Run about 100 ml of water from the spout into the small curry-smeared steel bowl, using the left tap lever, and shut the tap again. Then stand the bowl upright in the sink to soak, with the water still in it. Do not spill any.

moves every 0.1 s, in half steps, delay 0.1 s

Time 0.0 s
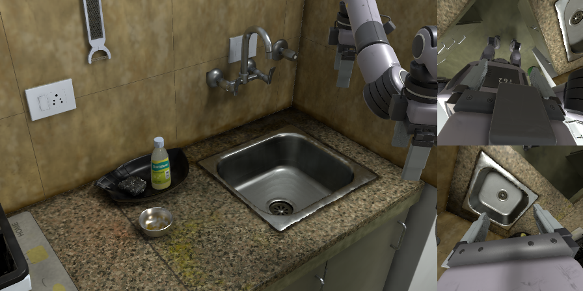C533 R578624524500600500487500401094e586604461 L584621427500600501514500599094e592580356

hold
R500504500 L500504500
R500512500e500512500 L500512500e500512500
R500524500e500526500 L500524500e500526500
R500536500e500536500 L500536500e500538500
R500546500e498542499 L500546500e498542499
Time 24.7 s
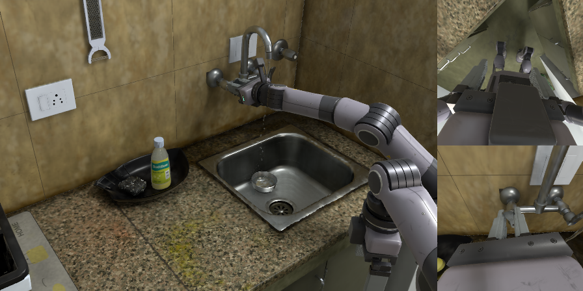C533 R511657581444521580578481559021e594638487 L567663396500600500513500599094e587628329

R507498504475500532500
R507500504477500530500
R507500504478500529500
R505500504486500519500
hold
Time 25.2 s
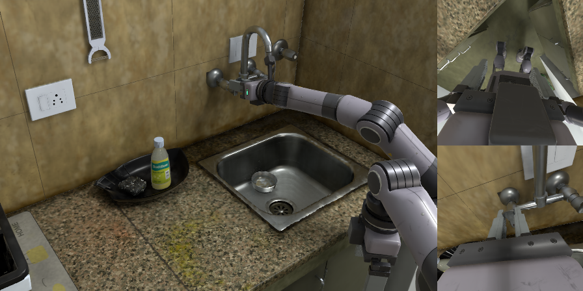C533 R513656582439520577579512560022e595637488 L567664396500600500513500599094e587628329

hold
hold
hold
hold
hold
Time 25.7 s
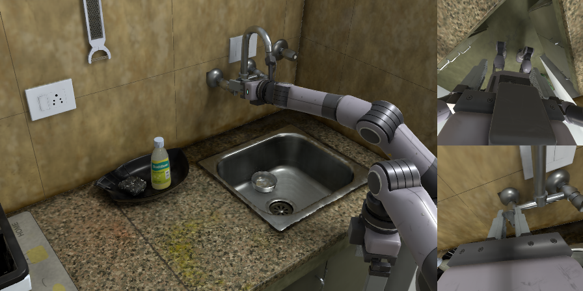C533 R513656582439520576579513560022e595637488 L567664396500600500514500599094e587628329

hold
hold
hold
hold
hold
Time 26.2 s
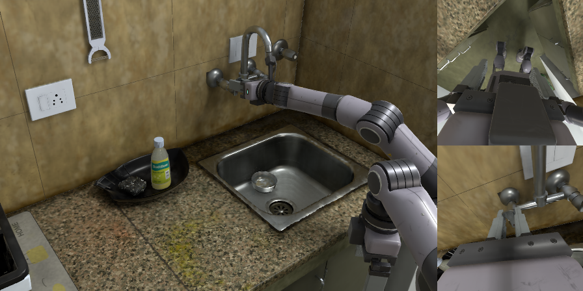C533 R513656582439520576579513560022e595637488 L567664396500600500514500599094e587628329

hold
hold
hold
hold
hold
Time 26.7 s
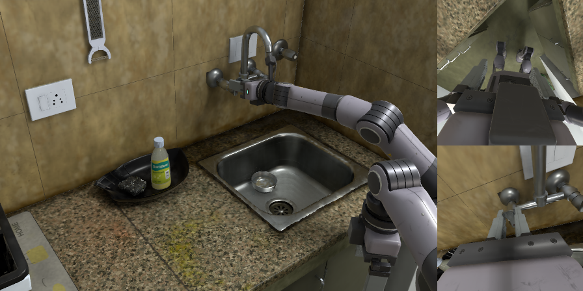C533 R513656582439520576579514560022e595637488 L567664396500600500513500599094e587628329

hold
hold
hold
hold
hold
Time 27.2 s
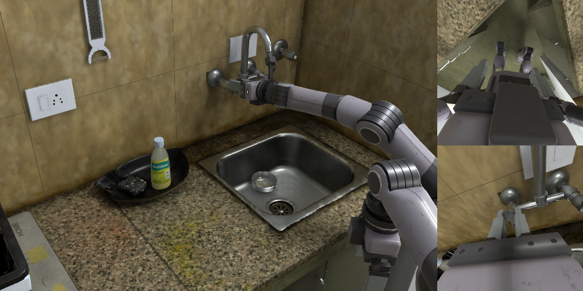C533 R513656582439520576579514560022e595637488 L567664396500600500514500599094e587628329

hold
hold
hold
hold
R505502504492498509520
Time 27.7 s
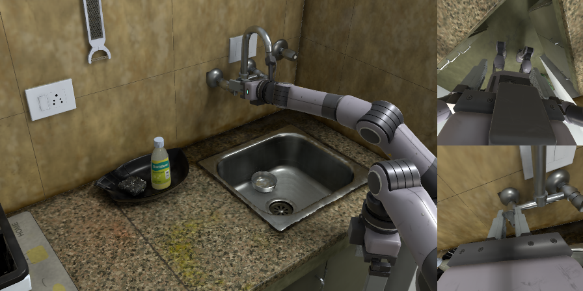C533 R513656582439520576579514560022e595637488 L567664396500600500514500599094e587628329

hold
hold
hold
hold
R503500503493498508500
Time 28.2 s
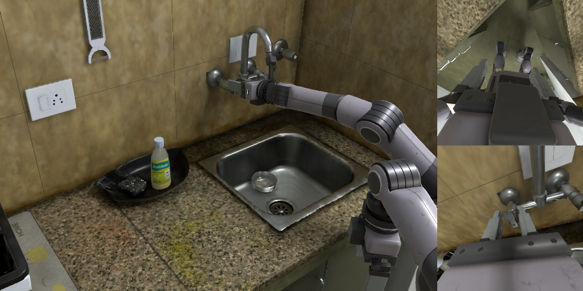C533 R513657583438520576579516560042e595637488 L567664396500600500514500599094e587628329

R504498490499498502500
R514494475501500496500
R526500461505498488500
R536518452507494480500
R538548459502490473496
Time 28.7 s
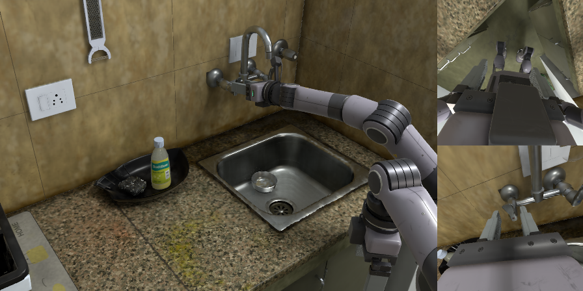C533 R517657577438522575578512561042e597633483 L567663396500600500514500599094e587628329

R534574476496486470500
R531592492492484469493
R530598496493484468500e529486549
R525584495494486471492e528490550
R517562496494488479500e523494541
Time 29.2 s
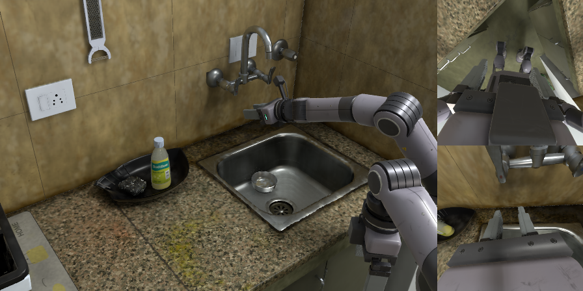C533 R526678572438541566570493571033e602629483 L567663396500600500513500599094e587628329

R511546496496492486500e518498534
R511540496496494489500e513500527
R513538498496494489500e509502521
R514544496496492486500e498506514
R515556495494490482500e480514499
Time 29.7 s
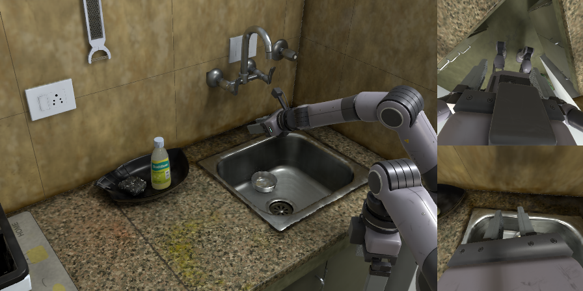C533 R529690571439551560564487576033e606628491 L567663396500600500514500599094e587628329

R518562497494490479497e462524483
R521574494491488477500e446538474
R522582490491486474500e438550470
R522588487491484471500e436562473
R520588486488484471500e437570478
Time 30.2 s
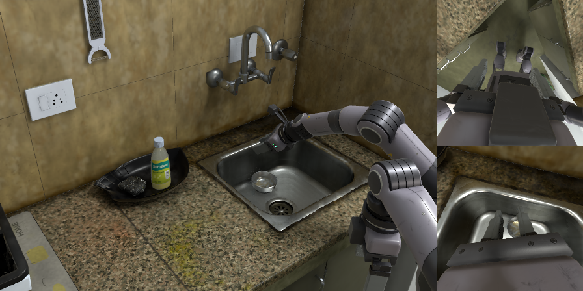C533 R534710569446568549551480584030e595636487 L567664396500600500513500599094e587628329

R520586486488484471500e451566492
R517582486490484472500
R516572488491486477500
R515558489492490482500
R511544491493494486500
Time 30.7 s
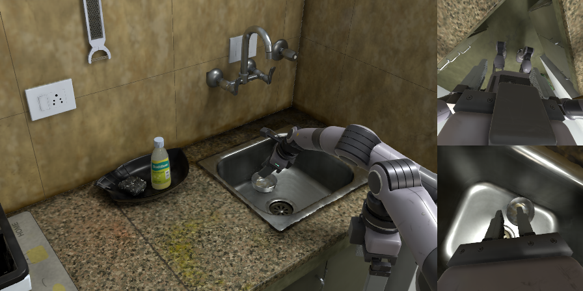C533 R539732566459584535533478592030e584652486 L567663396500600500513500599094e587628329

R507530495495494490500
R503516497497496495500
R501506498
hold
hold
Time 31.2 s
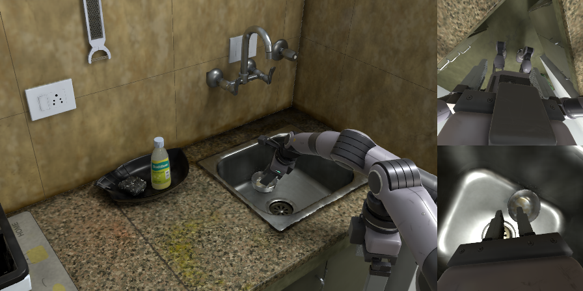C533 R540737565464588531528479593030e582656488 L567663396500600500514500599094e587628329

R496524502
R492548506
R491564511e483554514
R490562512e482558511
R488550511
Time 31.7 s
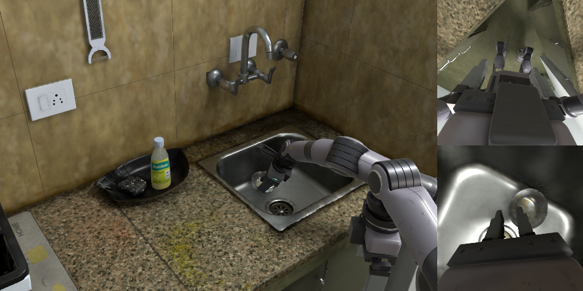C533 R539746566464588531529479594030e580662490 L567663396500600500514500599094e587628329

R491534511e493536508
R495518506
hold
hold
R501498498500500500496
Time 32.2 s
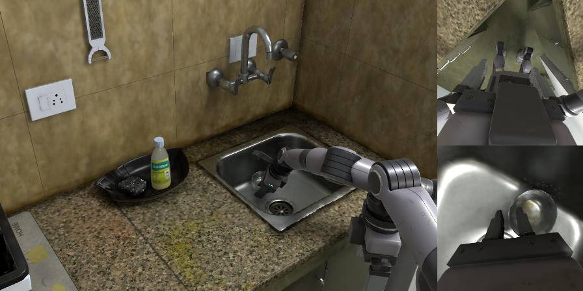C533 R537754567463588531528479594030e579671492 L567664396500600500513500599094e587628329

hold
R498500499
hold
R500500500500500500496
hold
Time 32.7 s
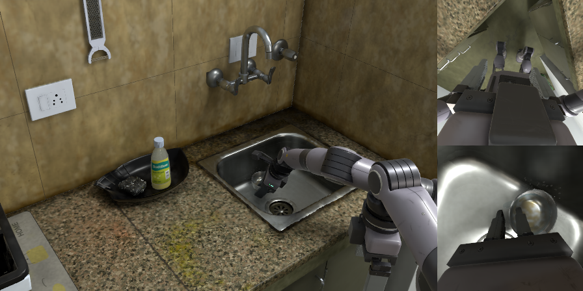C533 R537754567463588531528479594026e579670492 L567663396500600500513500599094e587628329

R500500500500500500496
hold
R500500500500500500496
hold
R500500500500500500497
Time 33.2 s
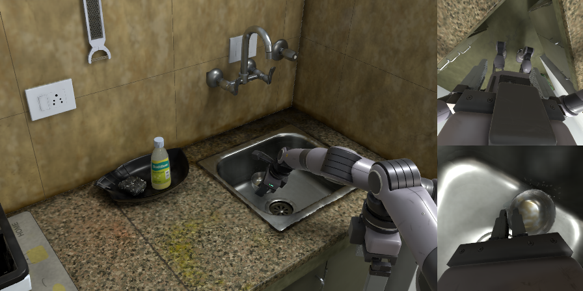C533 R537754567463588531528479594014e579670492 L567663396500600500514500599094e587628329

hold
R500500500500500500497
hold
hold
hold
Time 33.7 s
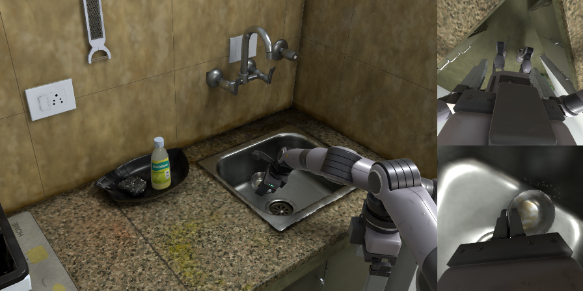C533 R537754567463588531528479594009e579670492 L567663396500600500514500599094e587628329

hold
R498494499
R497488497
R492482488
R487480478
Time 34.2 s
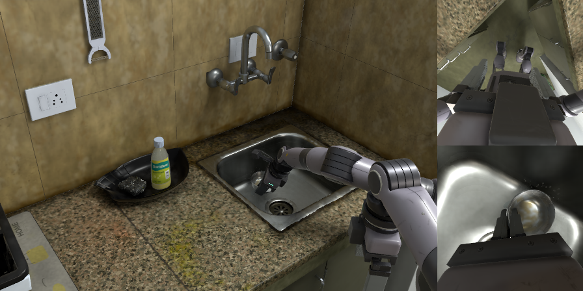C533 R536752567463588531528479594009e579670491 L567663396500600500513500599094e587628329

R479484469
R476490463
R476500461
R476508463
R482514471
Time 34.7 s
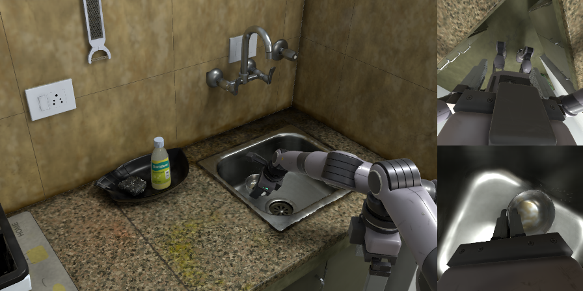C533 R531750558463588531528479594009e577668484 L567663396500600500514500599094e587628329

R487516481
R494516489
R498514496500500500521e497516492
Re497514492
R500502500
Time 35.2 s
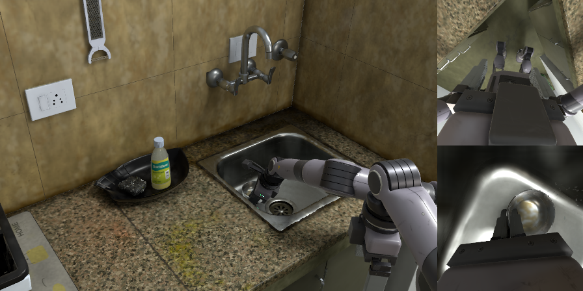C533 R528754554463588531529479594009e576671480 L567664396500600500513500599094e587628329

hold
R500502500
hold
hold
hold
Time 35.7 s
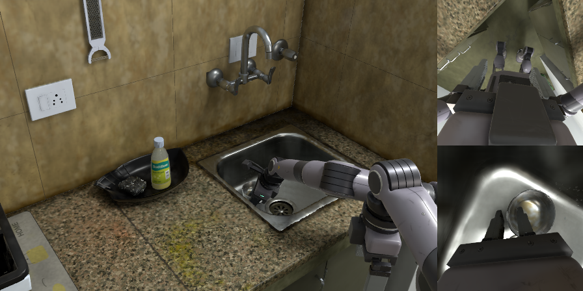C533 R528754554463588531528479594030e576672480 L567663396500600500514500599094e587628329

hold
R505486497
R509470492501500498503
R512446486500500500503
R514428483500500500509
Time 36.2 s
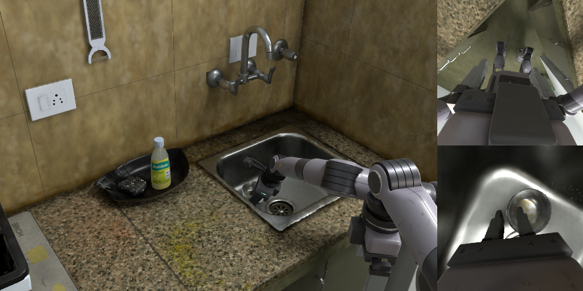C533 R529750553464588531528479593030e576670478 L567663396500600500514500599094e587628329

R509416487
R502412489500500500515e515452476
R498410487
R496408483500500500518
R497412482
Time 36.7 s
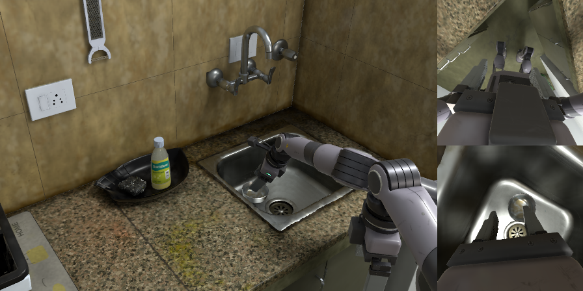C533 R531726549463588531528479593068e579657470 L567663396500600500513500599094e587628329

R496414480500500500514
R496422480
R496432483500500500508
R496446486
R496460489
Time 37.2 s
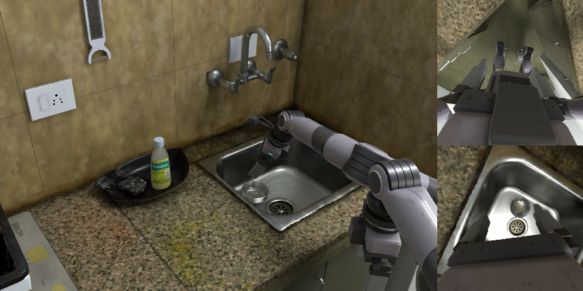C533 R531707544464588532529478593094e583650464 L567663396500600500514500599094e587628329

R498478496
hold
R500502500
hold
hold
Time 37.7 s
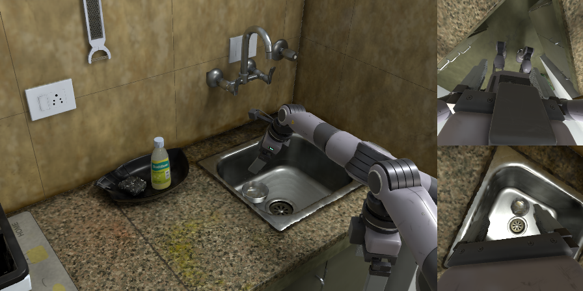C533 R530702543464588532529478593094e584648463 L567663396500600500514500599094e587628329

hold
hold
hold
hold
hold
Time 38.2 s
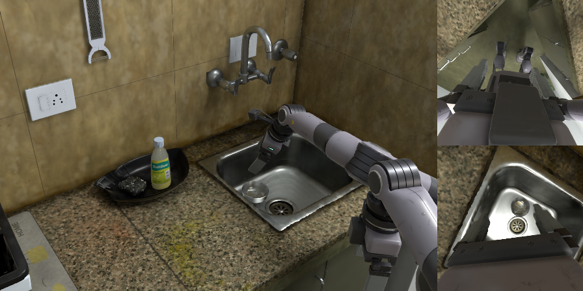C533 R530702543464588532529478593094e584648462 L567663396500600500513500599094e587628329

hold
hold
hold
hold
hold
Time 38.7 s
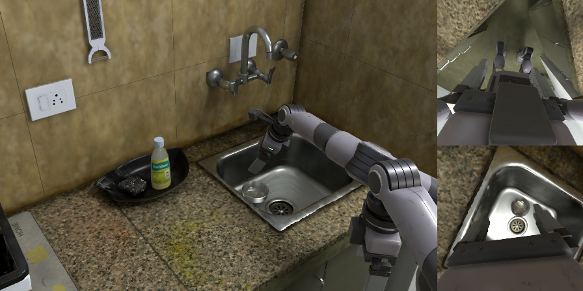C533 R530702543464588532529478593094e584648462 L567663396500600500513500599094e587628329

hold
hold
hold
hold
hold
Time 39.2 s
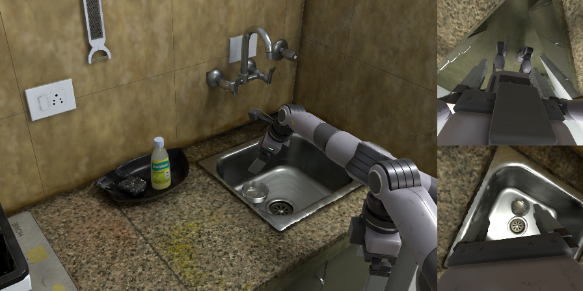C533 R530702543464588532529478593094e584648462 L567663396500600500513500599094e587628329

done
